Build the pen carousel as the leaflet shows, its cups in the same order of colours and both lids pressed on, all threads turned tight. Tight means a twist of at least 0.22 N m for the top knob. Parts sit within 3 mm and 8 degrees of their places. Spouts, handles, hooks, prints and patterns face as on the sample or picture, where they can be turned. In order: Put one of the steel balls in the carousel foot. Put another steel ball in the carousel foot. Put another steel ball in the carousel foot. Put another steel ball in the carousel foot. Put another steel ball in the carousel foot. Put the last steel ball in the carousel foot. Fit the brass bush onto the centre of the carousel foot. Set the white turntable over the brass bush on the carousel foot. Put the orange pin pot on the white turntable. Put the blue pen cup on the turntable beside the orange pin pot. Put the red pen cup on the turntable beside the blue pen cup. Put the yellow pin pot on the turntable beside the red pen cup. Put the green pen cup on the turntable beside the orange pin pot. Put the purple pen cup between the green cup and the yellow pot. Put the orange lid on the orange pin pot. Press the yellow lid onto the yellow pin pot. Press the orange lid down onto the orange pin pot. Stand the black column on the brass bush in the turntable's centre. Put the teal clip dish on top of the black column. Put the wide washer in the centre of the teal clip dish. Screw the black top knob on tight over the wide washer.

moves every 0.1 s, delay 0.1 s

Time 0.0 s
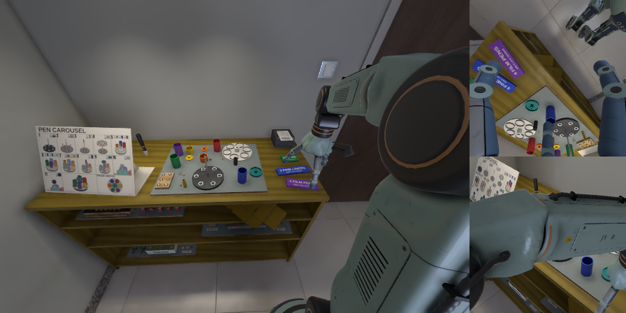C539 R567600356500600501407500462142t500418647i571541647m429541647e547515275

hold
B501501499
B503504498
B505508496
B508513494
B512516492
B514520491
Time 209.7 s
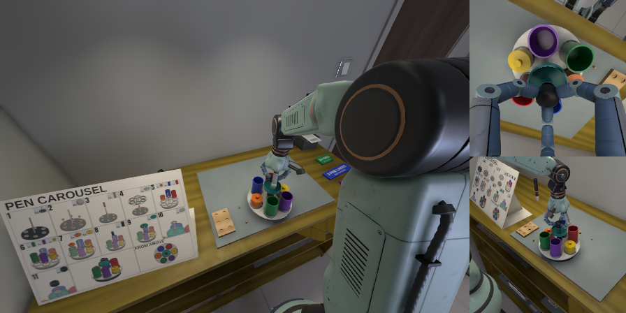C539 R540621360500600501402500479027t500478631i519511631m482510631e542518283

R501500499500551500500
R501501499499552500500
R501501499499553500500
R501501499500553500500
R501501499500553501500
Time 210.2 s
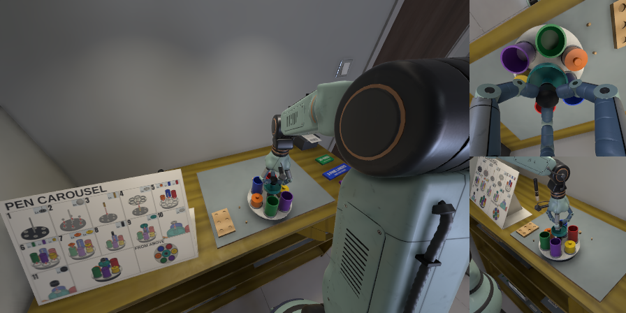C539 R540621360500600501423500564027t500478632i518511632m481510631e542518284

R501501499500553501500
R501501499499553501500
R500501499499552500500
R500501499500552500500
R500501499500553500500
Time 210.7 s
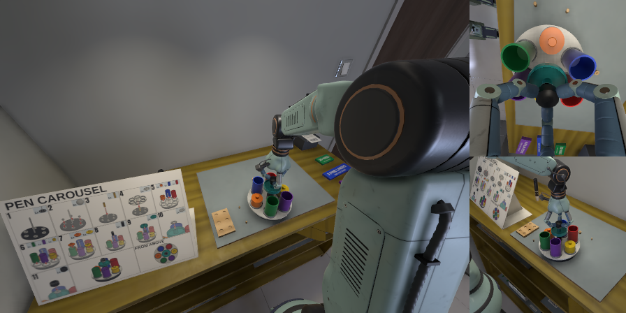C539 R540621360500600501519499598027t500478632i518511632m482510631e542518284

R500501499500552501500
R500501499500552501500
R500501499500552500500
R500501499500552500500
R499501499500553500500
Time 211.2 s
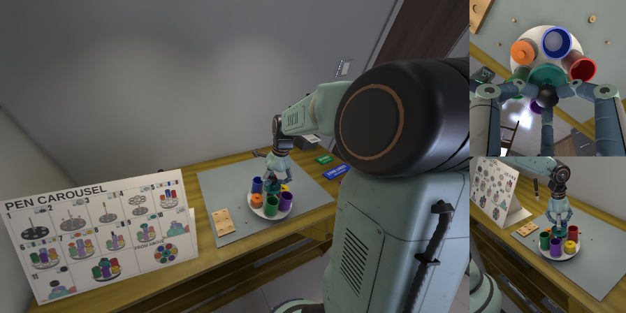C539 R540622360500600500592500539027t500478632i518511632m482510631e542518284

R499501500500552500500
R500501500500552500500
R500501500501552500500
R500501500500552500500
R500501500500552500500
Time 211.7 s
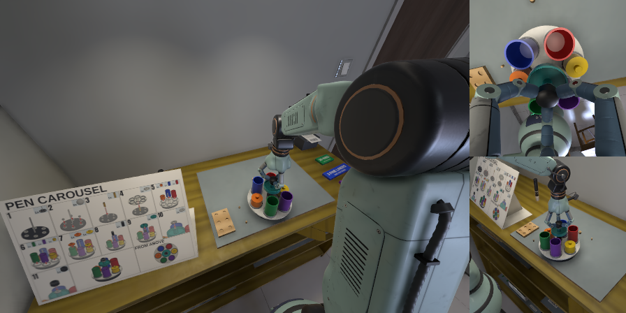C539 R540622360500600501589500454027t500478632i518511632m482510631e542518284

R500501500500552500500
R500501500500549500500
R500501500500530500500
R500501501500511499500
hold
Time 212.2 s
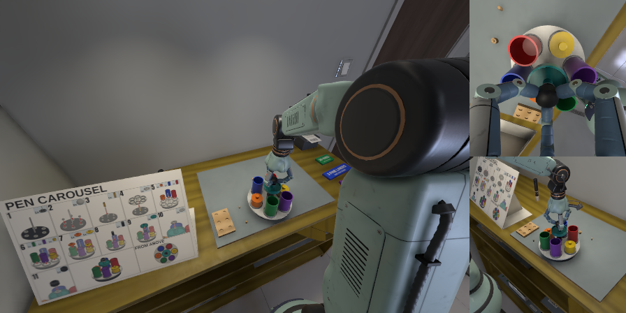C539 R540622360499600501525501403027t500478632i518511632m481509631e542518284

Ri478484478m523487483
R501501500500499500500t500514491i482487484m518490488
Rt500505498i493495496m507496497
Rt500499500i501500500m499500500
Rt500497500i503502500m498502500
Rt500496500i504502500m497502500
hold
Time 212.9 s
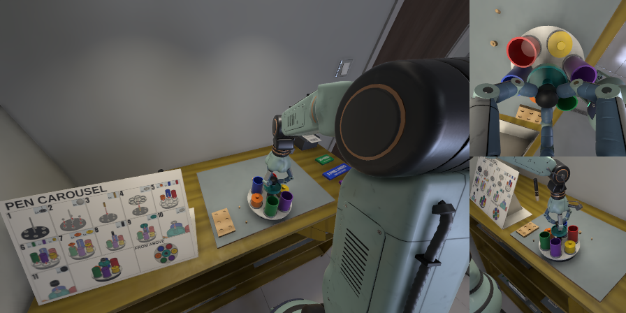C539 R540622360500600501523501403033t500474632i521512632m479511632e542518284

hold
Ri501501500m499501500
R499499500500498500500m499501500
R499499500500492500500m499502500
R500498500500483500500i501500501m499501501
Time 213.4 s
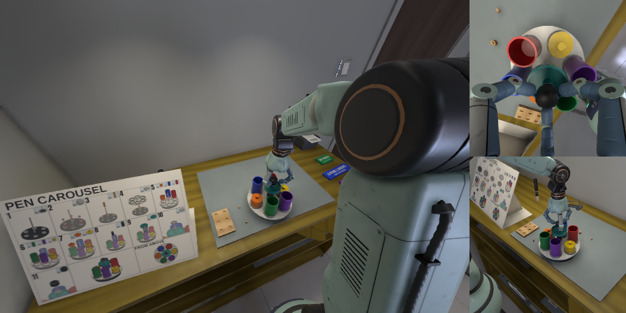C539 R540622360500600501528501404037t500473632i523513632m477512632e542518284

R501499500500467500500
R500500500500453500500t500500501
R500500500500446500500
R500500501500445500500
R500500500500445500500
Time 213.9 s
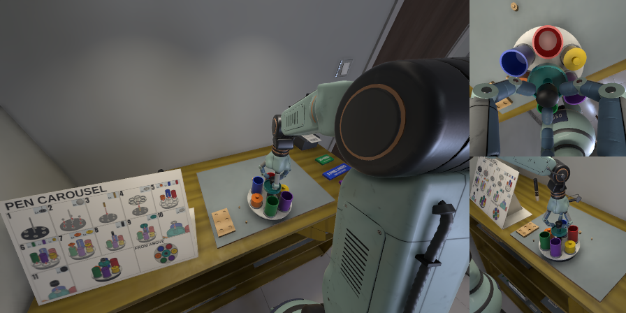C539 R540621360500600501585500447038t500473633i524513633m476513633e542518284

R500500500500446500500
R500500500500446500500
R500500500500446500500
R500500500500446501500
R500500500500446501500
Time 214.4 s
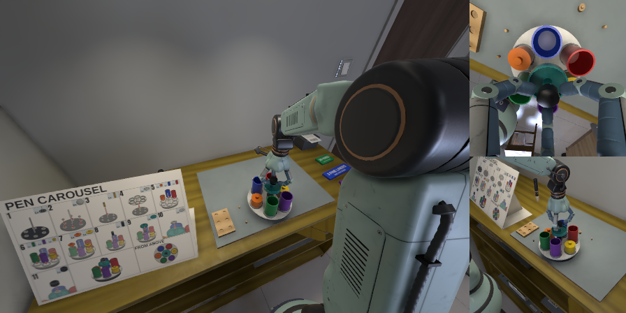C539 R540621360500600501589500545038t500473633i524513633m476513633e542518284

R500500500500445500500
R500500500500445500500
R500500500500446500500
R500500500500446500500
R500500500500445500500
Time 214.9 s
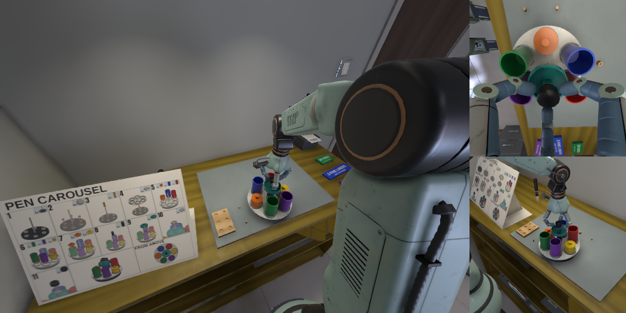C539 R540621360500600501509499600038t500473633i524513633m476513633e542518284

R500500500500445500500
R500500500500446500500
R500500500500445500500
R500500500501445500500
R500500500501445500500
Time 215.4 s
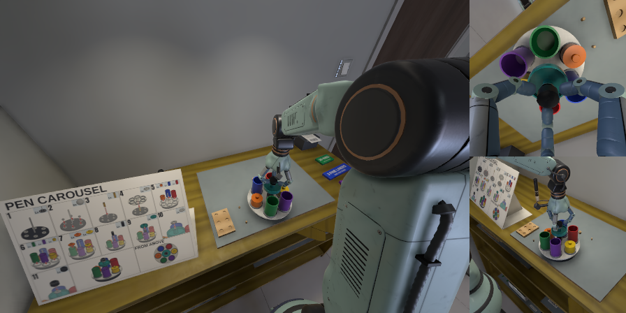C539 R540621360500600501419499559038t500473633i524513633m476513633e542518284

R500500500500446500500
R500500500500445499500
R500500500500445499500
R500500500500446500500
R500500500500445500500
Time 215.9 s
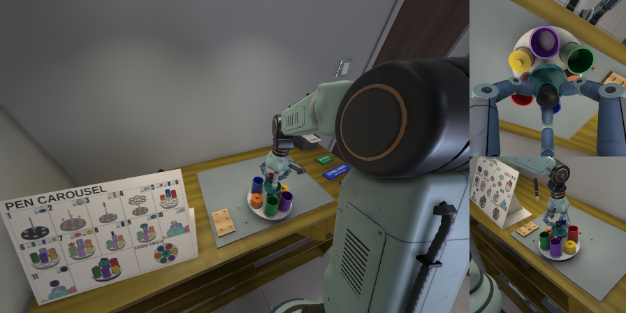C539 R540621360500600501407500462038t500473633i524513633m476513633e542518283

R500500500500445500500
R500500500500446500500
R500500500500450500500
R500500500500468500500
R500500500500488500500
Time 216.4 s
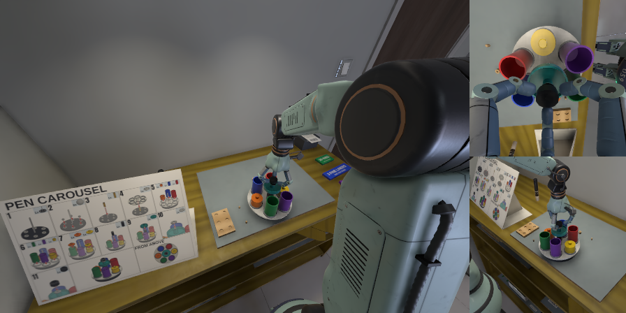C539 R540621360500600501478500403038t500473633i524513633m476513633e542518284

hold
hold
Rt500506500i495498500m505498500
hold
Ri495497500m505498500
Rt500498500i495497500m501500500
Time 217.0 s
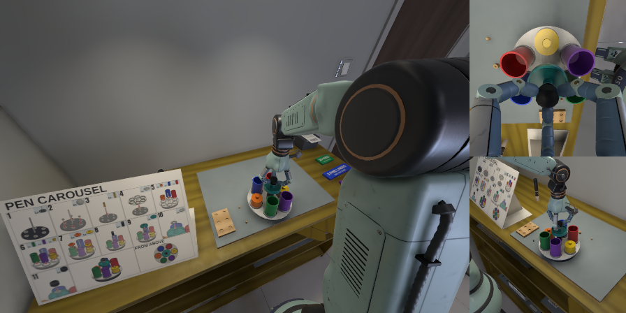C539 R540621360500600501482501402030t500477633i520512633m480512633e542518284

Rt500499499i498499499m502499499
Rt500502498i496498497m505497497
R500500500500501500500
R500501500500508500500
R500501501500517500500m504498498
R500501501500533500500
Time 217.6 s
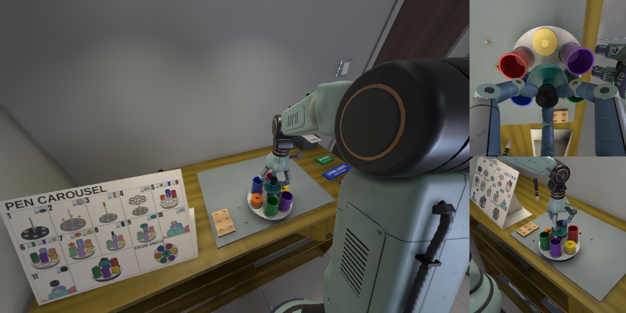C539 R540622360500600501474500404029t500476632i518511632m481511633e542518284

R500501500500547500500
R500500500500553500500m504497498
R501500500500555500500t500502499i496498498
R501501500500555500500t500503499i495497498m505497497
R501501500500555500500
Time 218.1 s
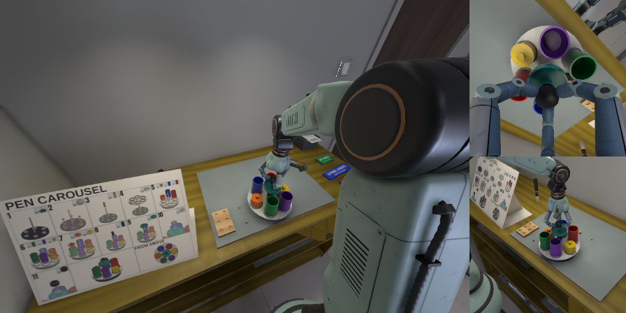C539 R540622360500600501408500460028t500477632i518511632m481512633e542518284

R501500500500555500500m506496497
R501500500500555500500
R501500500500555500500i495497497
R501500500500554501500
R501501500500555501500
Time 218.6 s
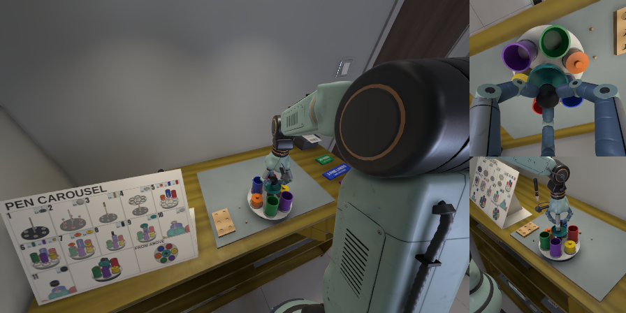C539 R540622360500600501418500557028t500477632i519511632m481512633e542518284

R501501500500555500500
R501500499500555500500
R501500499500555500500
R501500499500555501500
R500500499500555501500
